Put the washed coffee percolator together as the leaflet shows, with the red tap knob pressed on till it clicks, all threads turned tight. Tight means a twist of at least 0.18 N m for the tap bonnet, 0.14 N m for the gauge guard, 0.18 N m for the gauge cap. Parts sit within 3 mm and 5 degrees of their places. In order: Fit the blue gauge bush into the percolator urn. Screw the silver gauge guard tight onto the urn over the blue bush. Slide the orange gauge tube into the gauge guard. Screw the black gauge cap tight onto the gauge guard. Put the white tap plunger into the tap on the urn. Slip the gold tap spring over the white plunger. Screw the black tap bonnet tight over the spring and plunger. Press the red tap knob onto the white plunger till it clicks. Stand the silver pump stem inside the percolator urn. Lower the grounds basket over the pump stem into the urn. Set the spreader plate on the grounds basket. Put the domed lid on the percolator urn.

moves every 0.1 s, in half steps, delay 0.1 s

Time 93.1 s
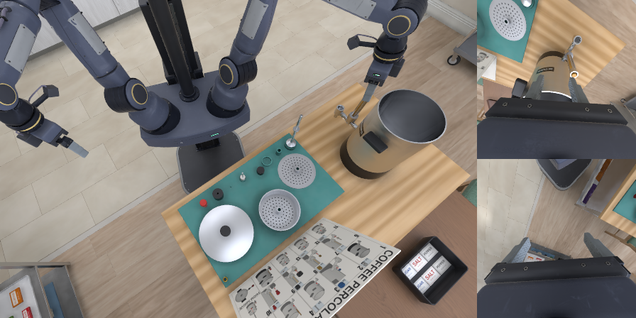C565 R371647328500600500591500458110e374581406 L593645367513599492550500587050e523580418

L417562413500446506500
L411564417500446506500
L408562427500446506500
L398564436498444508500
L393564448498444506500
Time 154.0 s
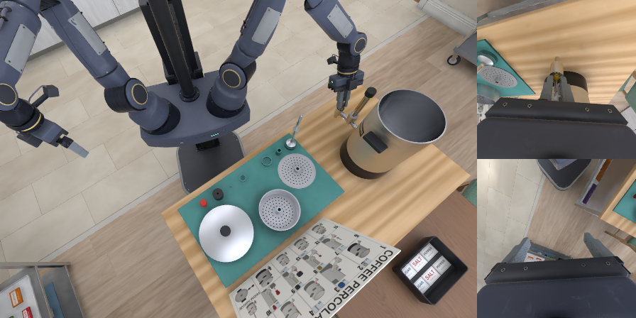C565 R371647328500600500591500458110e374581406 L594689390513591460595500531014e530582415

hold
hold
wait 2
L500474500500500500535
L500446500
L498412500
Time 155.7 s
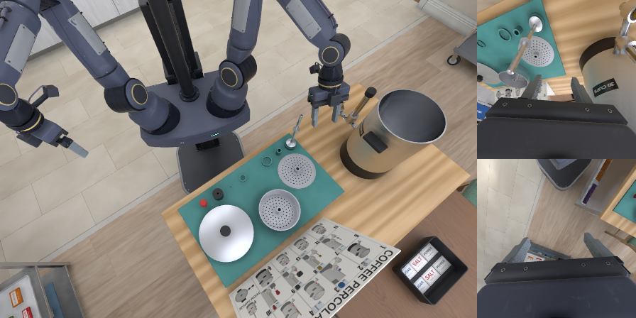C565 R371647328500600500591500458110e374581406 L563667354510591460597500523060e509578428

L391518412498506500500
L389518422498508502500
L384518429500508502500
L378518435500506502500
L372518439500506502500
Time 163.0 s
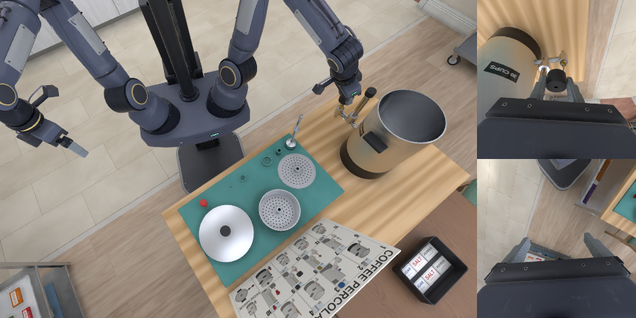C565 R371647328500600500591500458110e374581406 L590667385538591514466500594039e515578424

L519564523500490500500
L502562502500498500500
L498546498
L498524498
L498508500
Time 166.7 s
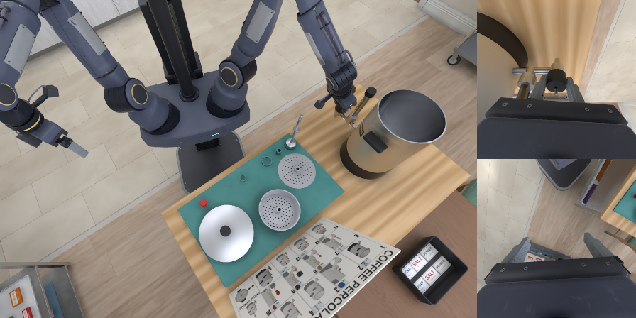C565 R371647328500600500591500458110e374581406 L594689390537591517457500590039e528582414

L500504500500570500500
L500504500500576500500
L500504500500562500500
L498506500500550500500
L498506500500546500500
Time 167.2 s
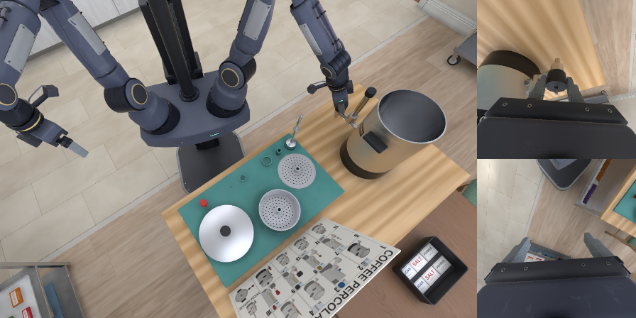C565 R371647329500600500591500458110e374581406 L594689390541591496510500600039e523580418

L498506500500546500500
L498506500500546500500
L498506500500546500500
L500506502500544500500
L500506500500546500500
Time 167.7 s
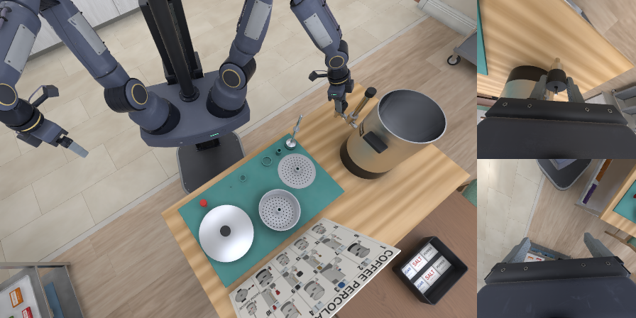C565 R371647328500600500591500458110e374581406 L594689390536591479550500586039e522580419

L500506500500546500500
L500504500500556500500
L500504500500568500500
L500506500500578500500
L500506500500592500500
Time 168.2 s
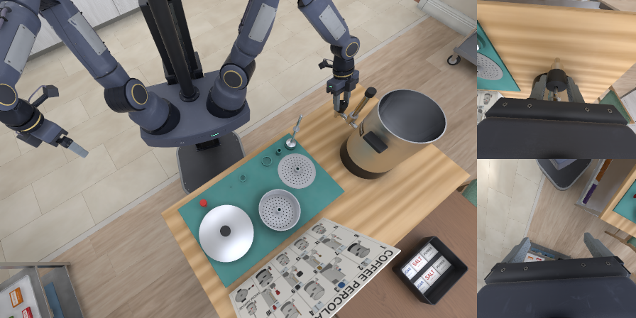C565 R371647328500600500591500458110e374581406 L594689390520591464588500548039e526581417

L500506500500602500500e560528492
L500506500500608500500
L500506500500608500500
L500506500500608500500
L500506500500602500500
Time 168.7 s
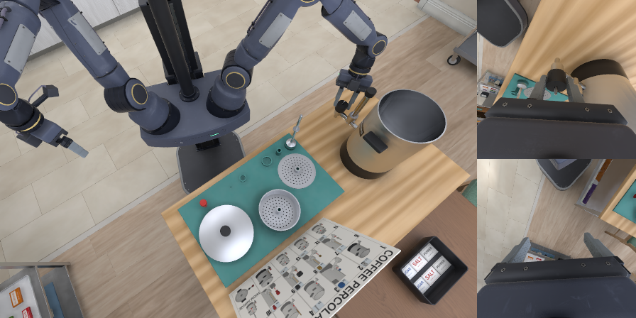C565 R371647328500600500591500458110e374581406 L594689390481591463589500454039e541589415

L500504502500562500500
L500504502500522500500
hold
hold
L500500500
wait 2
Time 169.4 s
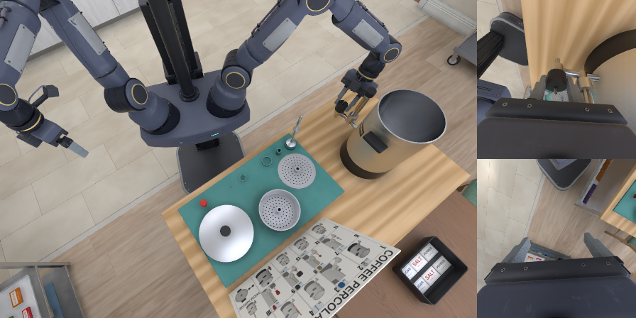C565 R371647328500600500591500458110e374581406 L594689390469591473566500425039e547593413

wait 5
L500498500500500500511
hold
hold
L498500500
L498500500500490500500
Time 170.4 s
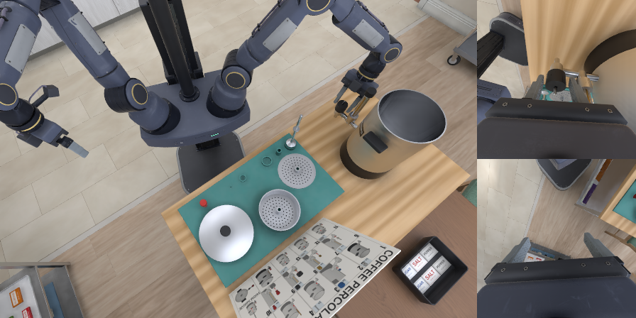C565 R371646328500600500591500458110e374581406 L594689390469591473566500425050e547593413

L498502500500452500500
L498502502500416500500
L498500502500400500500
L498498502500394500500
L498498500500396500500
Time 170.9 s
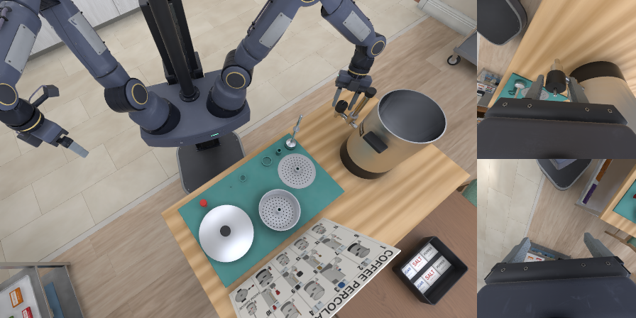C565 R371646328500600500591500458110e374581406 L594690390491591460598500478050e541588415

L498498500502400500500
L498498500502404500500
L500496500500406500500
L500496500500424498500
L500498500500442498500
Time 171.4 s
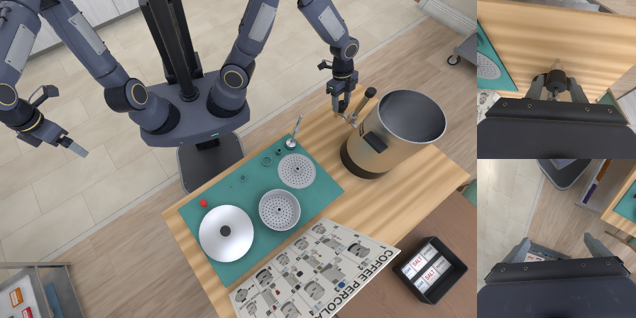C565 R371647328500600500591500458110e374581406 L594690390526591469577500564050e526581417

L500500500500450500500
L498500500500452502500
L498498502500454502500
L500498502500454500500
L500498500500454500500
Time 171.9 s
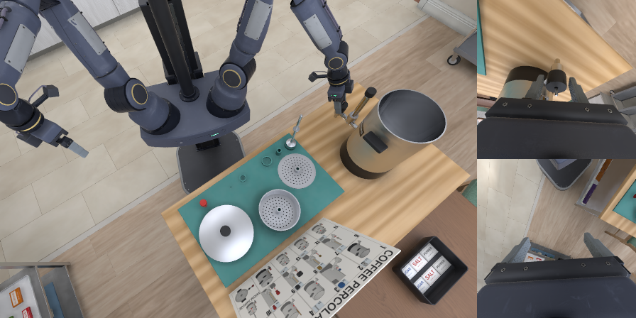C565 R371647328500600500591500458110e374581406 L594690390537591484541500591050e522580419

L500500500498454500500
L500500502500452500500
L500498502500446500500
L500498500500436498500
L498498500500432498500
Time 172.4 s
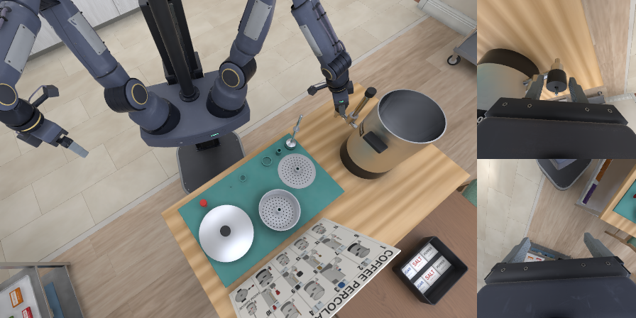C565 R371647328500600500591500458110e374581406 L594689390541591502495500600050e523580418

L500498502500454500500
L500500502500480500500
hold
hold
L498498500500500500460
L498498500500500500460
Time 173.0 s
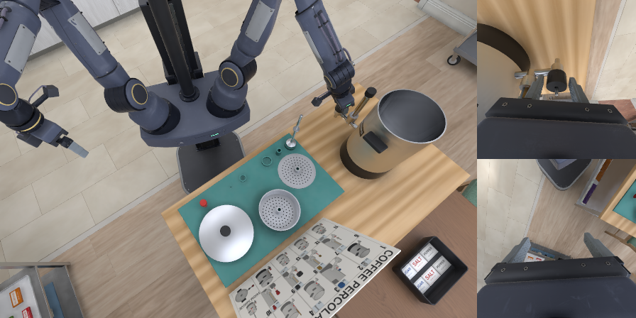C565 R371647328500600500591500458110e374581406 L594690390539591513468500595050e527581415

L500498500500500500460
L500498502498500500460
L500498500498502500500
L500500500500524500500
L500500500500552500500
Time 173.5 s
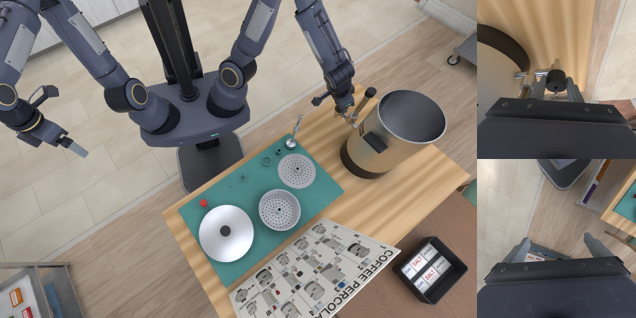C565 R371647328500600500591500458110e374581406 L594689390539591513468500595039e527581415

L500500500498566500500
L500500500500562500500
L500500500500550500500
L500500500500546500500
L500500500500546500500
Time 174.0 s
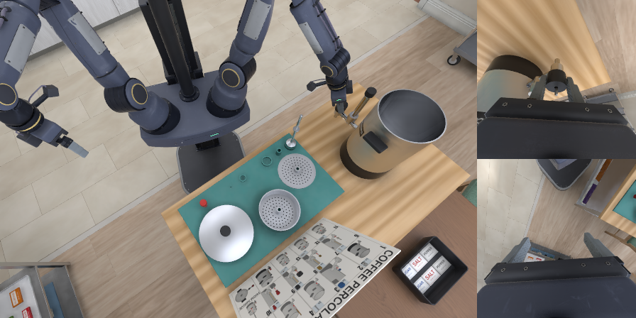C565 R371647329500600500591500458110e374581406 L594689390540591492519500598039e522580419

L500500500500546500500
L500500500500548500500
L500500500500548500500
L500500500500550500500
L500500500500552500500
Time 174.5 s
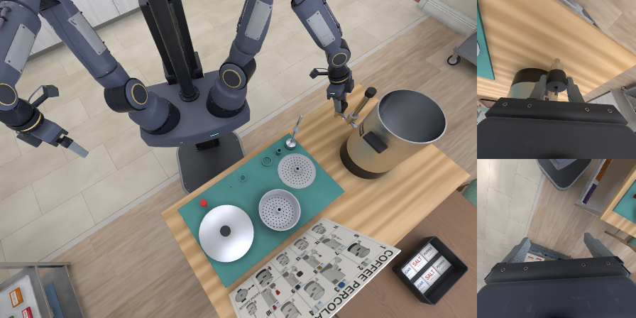C565 R371647328500600500591500458110e374581406 L594690390533591476558500581039e522580419

L500500500500564500500
L500500500500580500500
L500500498500594500500
L500500498500602500500
L498500498500604500500e560532492
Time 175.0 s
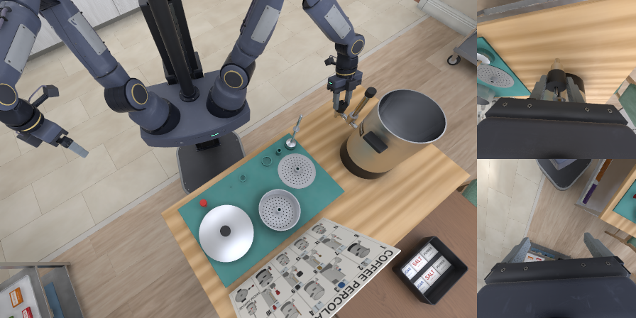C565 R371647328500600500591500458110e374581406 L594690390511591461596500528039e530583416

L498500500500602500500
L498500500500606500500
L498500500500602500500
L498500500500576500500
L498500500500534500500
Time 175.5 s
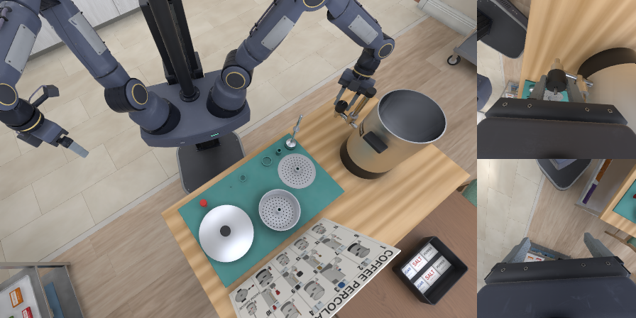C565 R371646328500600500591500458110e374581406 L594690390473591469576500435039e545592413

hold
hold
L498500500500500500511
hold
hold
hold
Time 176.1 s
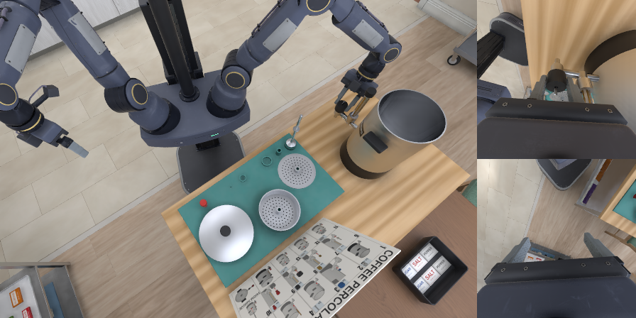C565 R371647328500600500591500458110e374581406 L594690390469591473566500425040e547593412

hold
L500498500500474500500
L500498500502432500500
L498498502502404500500
L496498502500396498500
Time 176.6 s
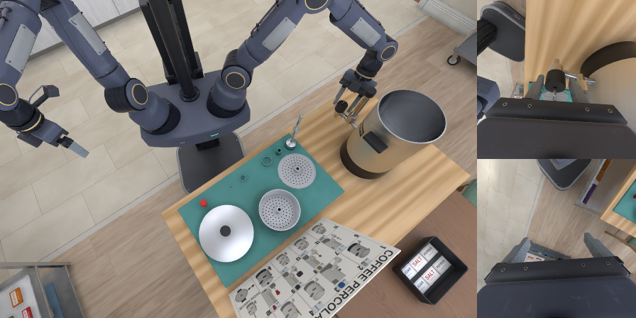C565 R372646328500600500591500458110e374581406 L594690390476591467582501442050e544591413

L498498502500394498500
L498496500500396500500
L500498500500400500500
L498498500500404500500
L498498502500416500500
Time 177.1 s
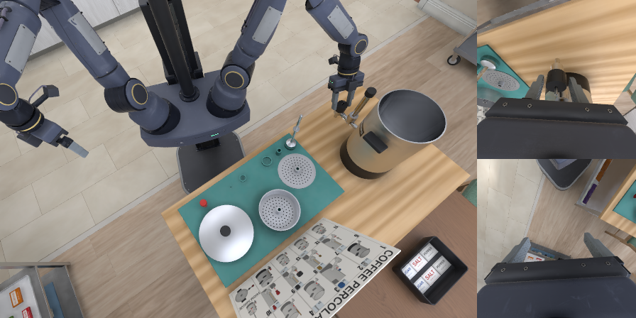C565 R371647328500600500591500458110e374581406 L594690390514591462594500535050e529582416

L500498500500434500500
L500500500500448500500
L500500500500450500500
L500498502500452500500
L500498500500452500500
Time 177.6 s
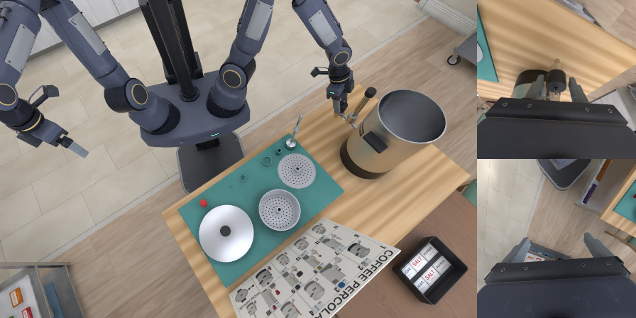C565 R371647328500600500591500458110e374581406 L594690390534591478556500583050e522580419

L500498500498452500500
L498500500498452500500
L498500500500452500500
L500500502500448500500
L502498502500440500500
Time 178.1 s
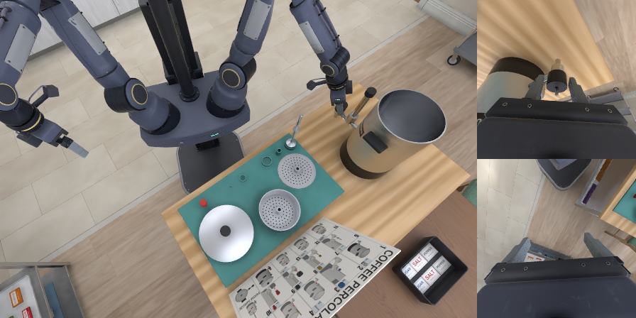C565 R371647328500600500591500458110e374581406 L594690390540591494515500599050e522580418

L500498502500432500500
L500498500500444500500
L500498500
L498500502500492500500
hold
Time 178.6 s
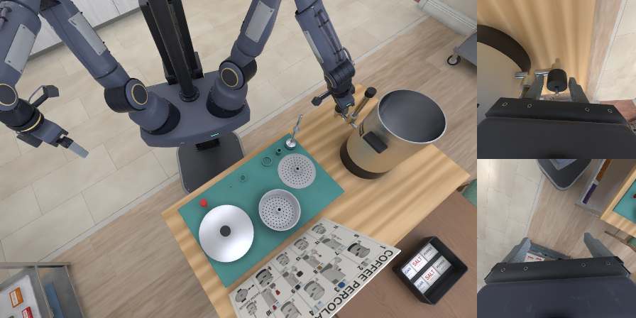C565 R371647328500600500591500458110e374581406 L594690390539591513469500595050e527581415

hold
L500498500500500500460
L500498500500500500460
L500500500500500500460
L498500502500500500460
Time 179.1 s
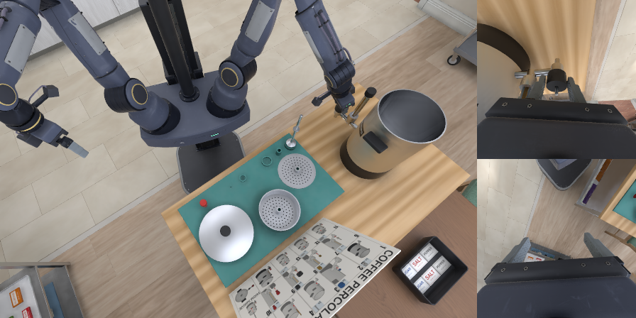C565 R371647328500600500591500458110e374581406 L594689390538591513468500595043e527581415

L500500500500502500490
L500500500500500500490
L500500500498516500490
L500500500498544500500
L498500500500562500500
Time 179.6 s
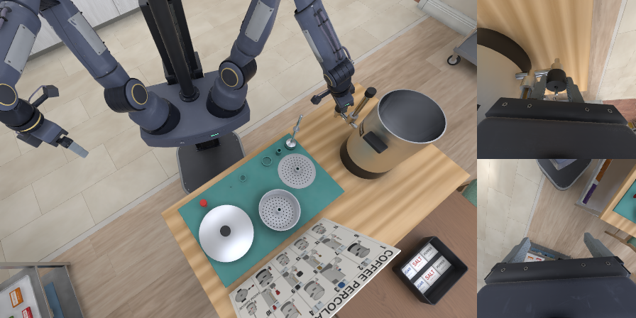C565 R371647328500600500591500458110e374581406 L594690390539591509477500597038e526581416

L498500500500562500500
L498500500500554500500
L498500500500548500500
L498500500500546500500
L498500502500548500500
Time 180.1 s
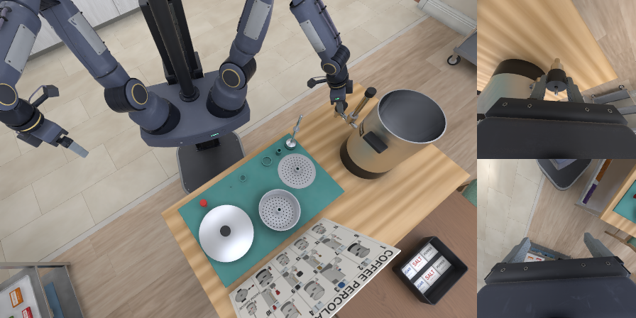C565 R371647328500600500591500458110e374581406 L594690390539591488529500596038e522580419

L498500502500548500500
L498500502500548502500
L498500502500548502500
L498500500500548500500
L498500500500562500500
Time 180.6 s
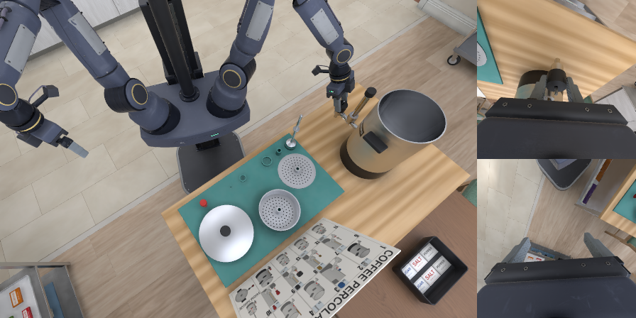C565 R371647328500600500591500458110e374581406 L594690390531591474564500576038e523580418

L498500502500578502500
L498500502500590500500
L498500502500598500500
L500500502502604500500
L500500502502604500500e560534492
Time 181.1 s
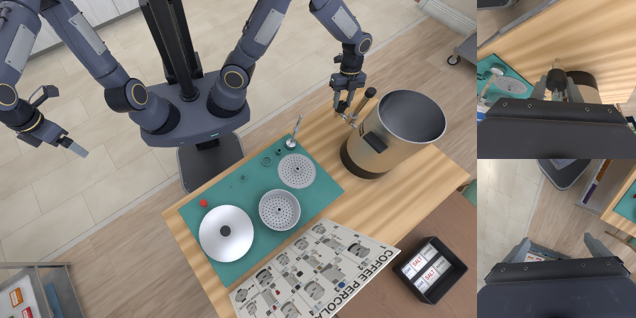C565 R371647328500600500591500458110e374581406 L594690390501591459600500502038e533584415

L500500502500604500500
L500500502500602500500
L500500502500584500500
L500500502500542498500
hold
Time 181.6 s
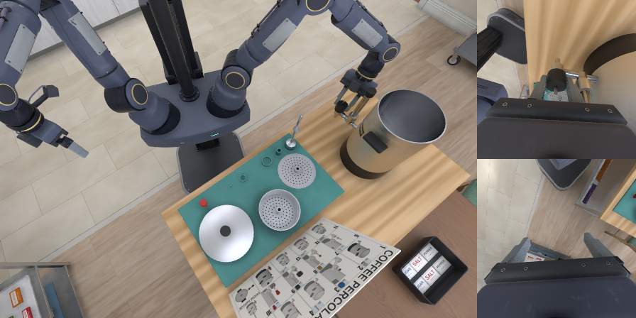C565 R371647328500600500591500458110e374581406 L594690390469591473567500426038e547593412

hold
L500500502500500498512
hold
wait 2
L500500502
hold
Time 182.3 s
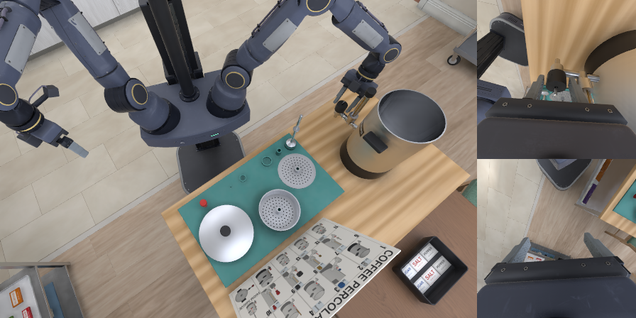C565 R371647328500600500591500458110e374581406 L594690390469591473566500425050e547593412

L498498500500496500500
L498498500500462500500
L498498500502420500500
L498498500500400500500
L498498500500396500500
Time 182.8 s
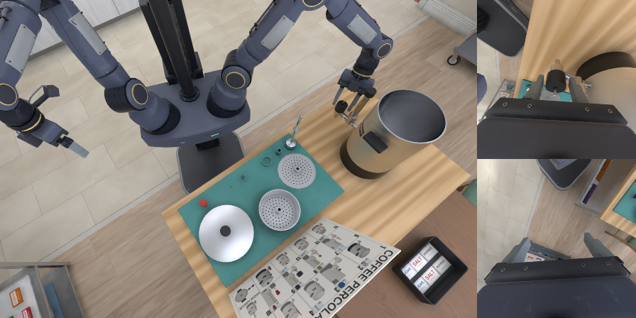C565 R371646328500600500591500458110e374581406 L594690390482591464590500456050e543590413

L498498500500396500500
L498498500500398500500
L498498500500402500500
L500498502500406500500
L500498502500420500500
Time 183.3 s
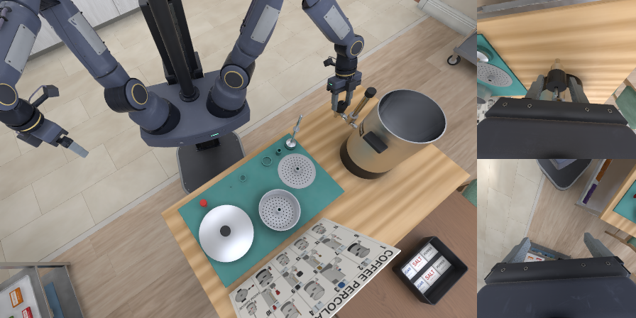C565 R371647328500600500591500458110e374581406 L594690390519591464588500548050e529582417

L500498500500440500500
L500500500500450500500
L498500500500452500500
L498500500500452500500
L500498500500452500500
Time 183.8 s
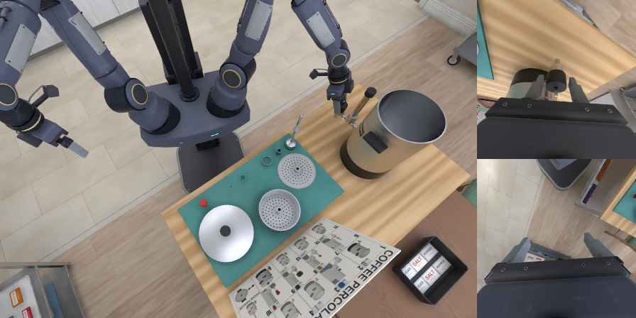C565 R371647328500600500591500458110e374581406 L594690390535591480550500587050e522580419

L500498500500454500500
L500500502500454500500
L500500502500454500500
L500498500500446500500
L500498502500436500500
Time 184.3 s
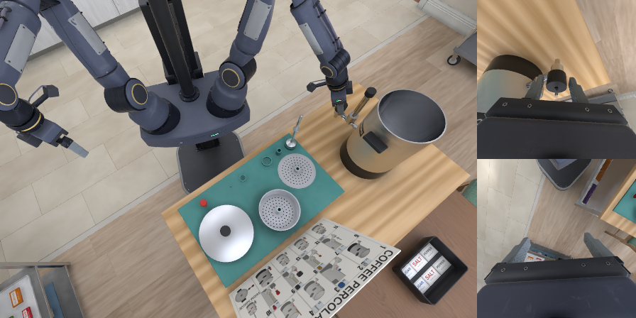C565 R371647328500600500591500458110e374581406 L594690390540591497508500600050e523580418

L500500502500432500500
L500498502500450498500
hold
hold
hold
